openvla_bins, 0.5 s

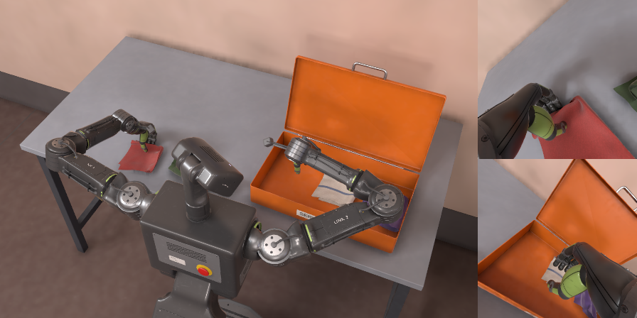R 204 22 1810, 2 64 77, 40 -71 58, 30, tips 15 24 124, 21 69 125, 4 69 125, -13 70 121, -28 72 109. L -353 -53 2147, 3 75 66, -39 62 -68, 30, tips 15 -24 124, 21 -70 125, 4 -69 125, -13 -70 122, -28 -72 109. Base. Camera 1562, -2 -67 -74

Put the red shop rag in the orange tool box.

128 128 128 128 128 128 80 128 128 128 128 128 128 128 128 128 128 128 128 128 128 128 128 128 128 128 128 128 57 128 124 128 128 130 128 128 132 127 128 133 128 128 132 128 128 128 128
